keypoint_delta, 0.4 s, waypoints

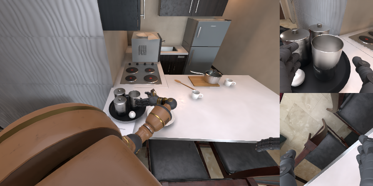R 631 529 196, 0 100 0, -70 0 72, 126, tips 0 -75 145, 23 74 147, 0 74 147, -23 74 147. L 15 552 630, -79 26 56, 58 0 81, 112, tips 0 65 145, 23 -64 147, 0 -64 147, -23 -64 147. Camera 1643, 0 63 78, 100 0 0

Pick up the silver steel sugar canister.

R500500500 L464560529503500503498500496t500500500i500500500m500500500r500500500
